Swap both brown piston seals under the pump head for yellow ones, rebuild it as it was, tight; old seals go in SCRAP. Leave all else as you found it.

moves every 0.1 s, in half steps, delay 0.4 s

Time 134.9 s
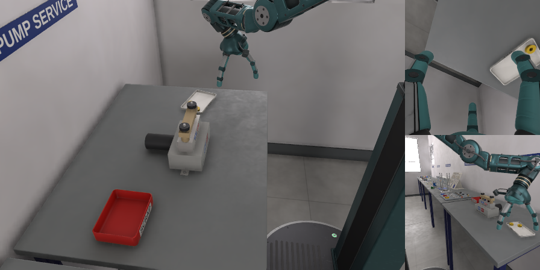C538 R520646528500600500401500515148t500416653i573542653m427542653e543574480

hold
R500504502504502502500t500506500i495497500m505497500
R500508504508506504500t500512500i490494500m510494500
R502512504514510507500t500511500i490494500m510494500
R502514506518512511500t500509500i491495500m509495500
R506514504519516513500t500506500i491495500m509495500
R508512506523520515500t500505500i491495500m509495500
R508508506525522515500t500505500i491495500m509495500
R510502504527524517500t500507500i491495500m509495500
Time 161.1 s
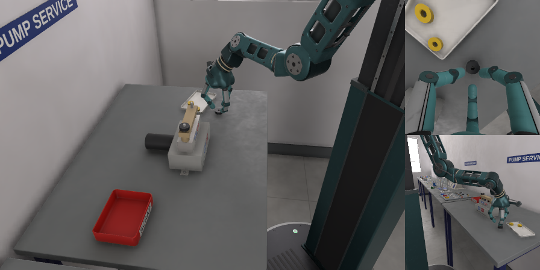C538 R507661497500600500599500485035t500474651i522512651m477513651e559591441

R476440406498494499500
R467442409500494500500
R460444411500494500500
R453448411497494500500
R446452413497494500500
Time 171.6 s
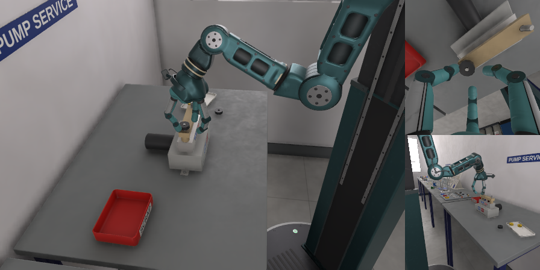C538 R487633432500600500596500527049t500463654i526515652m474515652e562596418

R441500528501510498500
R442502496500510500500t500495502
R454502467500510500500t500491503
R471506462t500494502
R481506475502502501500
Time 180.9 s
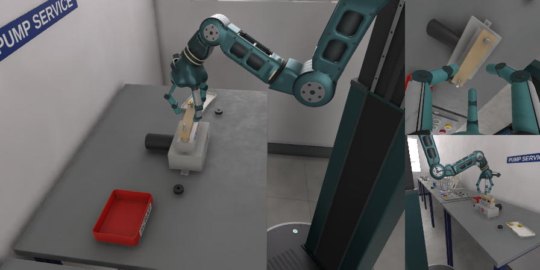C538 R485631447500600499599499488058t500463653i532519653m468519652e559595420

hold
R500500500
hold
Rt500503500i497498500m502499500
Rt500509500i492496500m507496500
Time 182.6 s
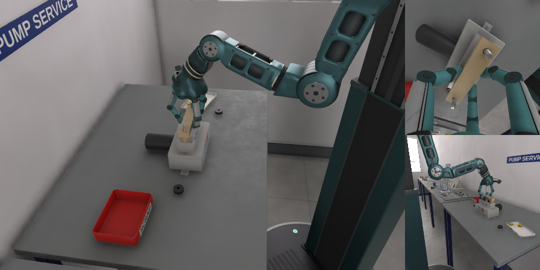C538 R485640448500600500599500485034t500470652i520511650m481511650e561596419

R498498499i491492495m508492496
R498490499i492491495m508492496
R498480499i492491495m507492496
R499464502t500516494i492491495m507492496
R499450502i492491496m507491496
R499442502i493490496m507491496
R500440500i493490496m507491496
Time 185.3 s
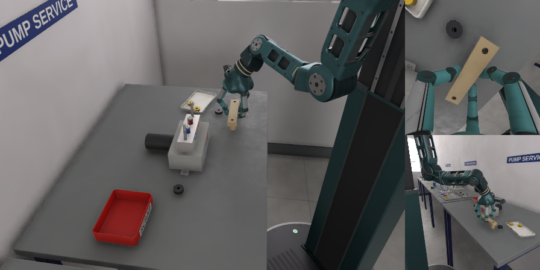C538 R522660486500600500599500485031t500469653i517510650m482510650e570596425

hold
hold
Rt500508498i495497498m504497498
Rt500499500i499500500m501500500
Ri501500500m499500500
Rt500499500i502501500m498501500
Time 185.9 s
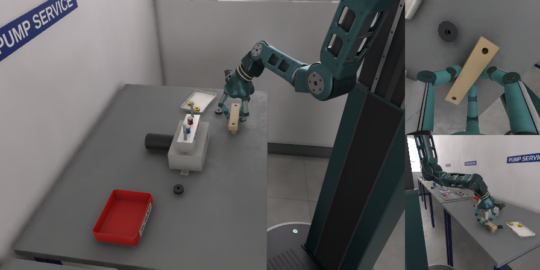C538 R522664486500600500599500485031t500469653i517510650m482510650e570596426

Rt500499500i502501500m498501500
Rt500498500i503501500m497502500
Rt500492499i512507501m488507501
Rt500488499i518510502m482510502
Rt500487500i518510502m483510502
Rt500494500
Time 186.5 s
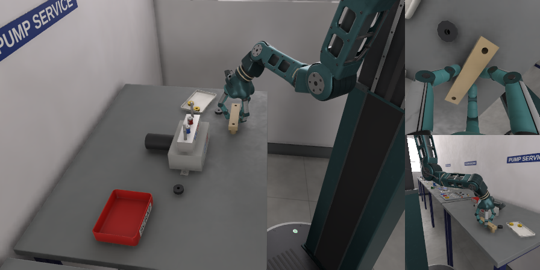C538 R522664486500600500599500485036t500466653i519511650m481511650e570596426

hold
Rm497502500
R500492500
R500478500
R500468497
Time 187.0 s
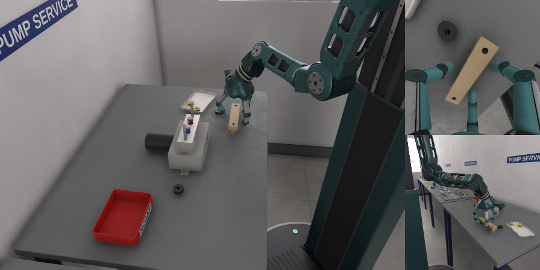C538 R522665486500600500599500485074t500452653i538522653m462522652e570596426

R496464492
R490462480
R481456463
R474450445
R471442430
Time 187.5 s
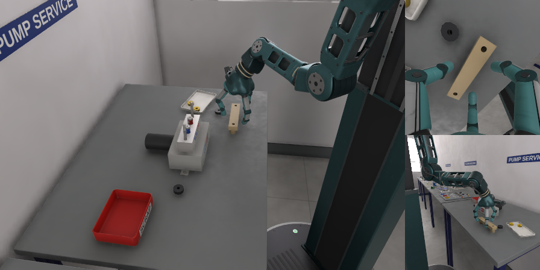C538 R522661486500600500599500485078t500452652i540523653m459524652e570596425

R469438423
R464440419
R454448422
R445456425
R431472432
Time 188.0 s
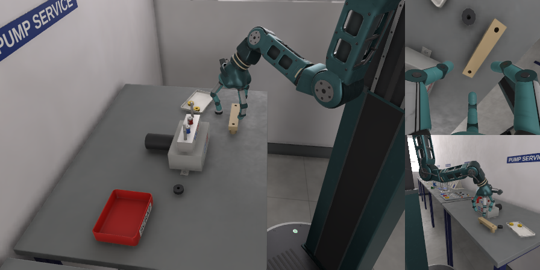C538 R517648475500600501599500485078t500452652i540523653m459524652e572597418

R420492443
R417510457
R422526473
R440534486
R464534495
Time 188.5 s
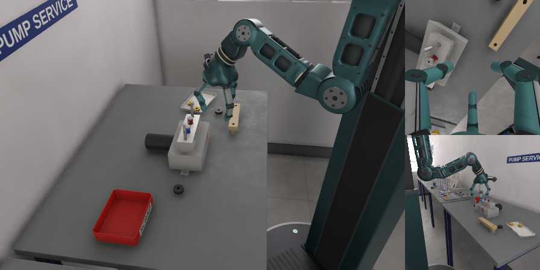C538 R504635455500600501599500485078t500452652i540523653m459524652e572597415

R483536499499500502500
R494542501
R500542500
R503534500
R500522500
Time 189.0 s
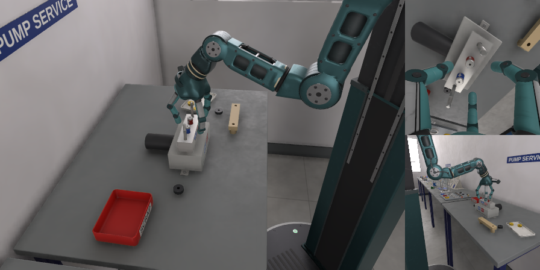C538 R486641448501600500599499485078t500452652i540523653m459524652e563596419

R500510500
hold
hold
Rt500506500i495497500m505497500
Rt500511500i490494500m510495500
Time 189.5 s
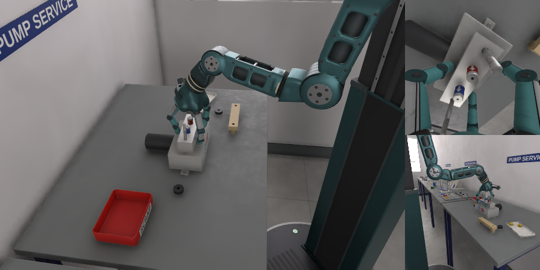C538 R486651448500600500599500485078t500452652i540523653m459524652e563596419

R502500501t500512500i490494500m510494500
R503500500t500505500i490494500m510494500
R506500499t500505498i495497498m504497499
R508500499t500521492i478487489m521488490
R508500499t500539482i461477472m538478474
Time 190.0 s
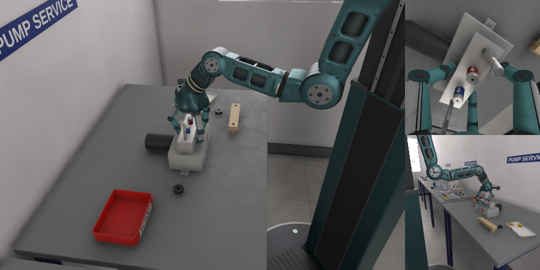C538 R486651448500600500599500485064t500459653i534520653m465520652e563596418

R508500499t500549473i456475463m543475465
Rt500551472i464479471m535480473
R500498500t500552473i471482476m527483478
R496498502i478484481m520485483
Ri480484482m519485484
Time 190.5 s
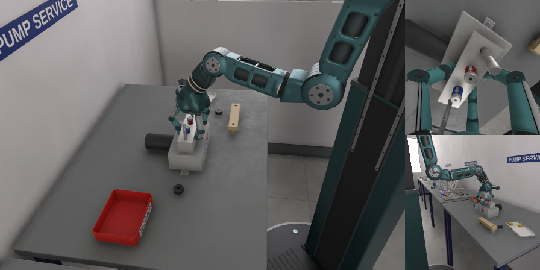C538 R487651448500600500599500485040t500456652i518510647m482510647e564596418

Ri480483483m518485485
Ri481482483m517484485
R496492502i482481483m517483485
R496486502i482481482m516482484
R496480502i483480482m515481484
R496472502i484479482m515481484
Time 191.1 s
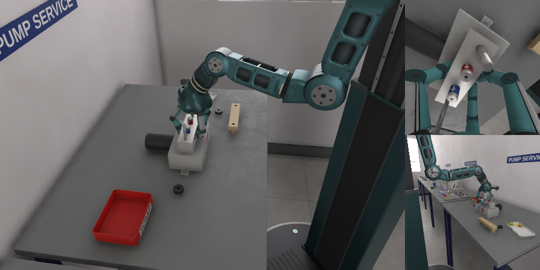C538 R488651448500600500599500485032t500452652i511506645m489506645e565597418

R497462500t500555472i484479482m514480484
R497454500t500555474i473484473m526485475
R497452500
R497446500
R497458500
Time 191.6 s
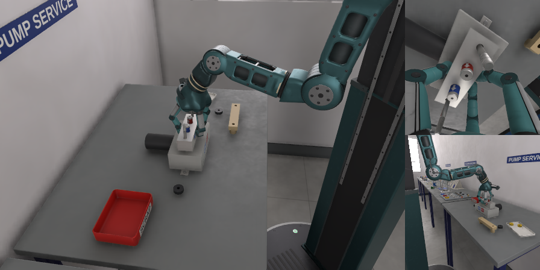C538 R488650448502600499599498485032t500452652i511506646m489506645e565597418

hold
hold
hold
R498476499504500505500
R498462499
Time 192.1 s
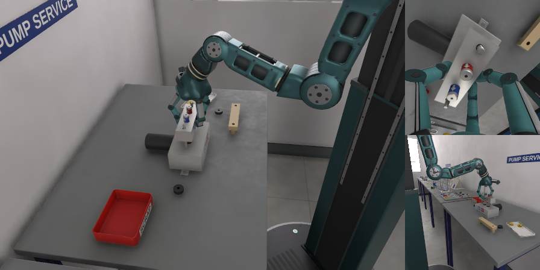C538 R488641448501600500599498485032t500452652i510506645m490506645e563596419

R498454499502500507500
R500452500
R500446500
R500440500
R502442501i474485475m525485476
R508450499500498503500
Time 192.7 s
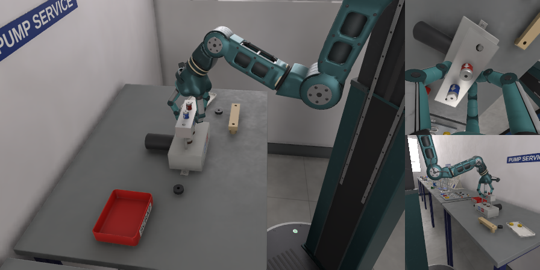C538 R488637448500600501599500485031t500452652i510506645m490506645e563596418

R532466497500496503500
R558482494500492503500
R575506492500488503500
R578524494500484503500
R572542495500482503500
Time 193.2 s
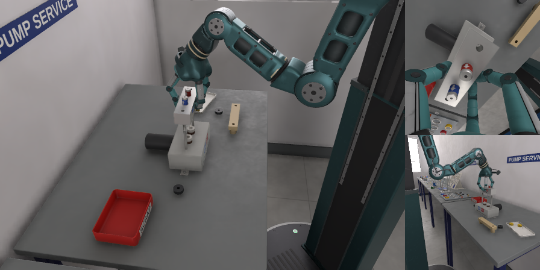C538 R488625448500600501599501486031t500451652i510506645m490506645e561596420

R561554496500482503500
R550564498500482503500
R543570500500480503500
R538570499500482503500i475484475m524485477
R537570498500484503500
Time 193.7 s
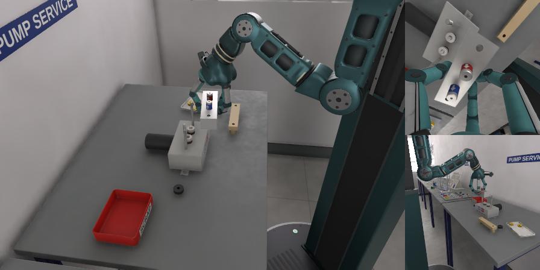C538 R505631446499600501600501498031t500451652i510506645m490506645e576597413

R536564500500486503500
R533556500499488502500
R520542500
R508528499500498503500
R503508500
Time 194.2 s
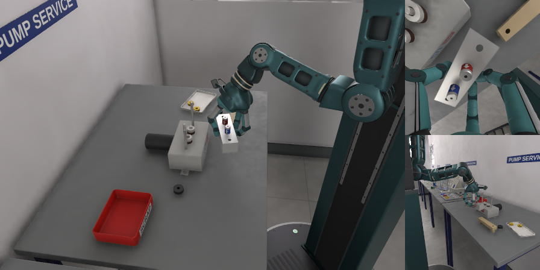C538 R516652446498600501599501514031t500451652i510506645m490506645e585597405

hold
hold
R501490498
hold
R500496500498500499500
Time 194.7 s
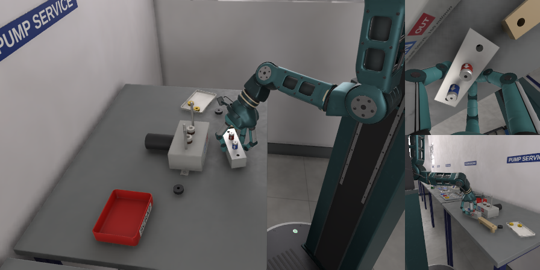C538 R521664446499600501598501520031t500451652i510506645m490506645e586596403

R500502500
R500506500
R501504498
hold
hold
R501504498t500545484i479488482m520489483
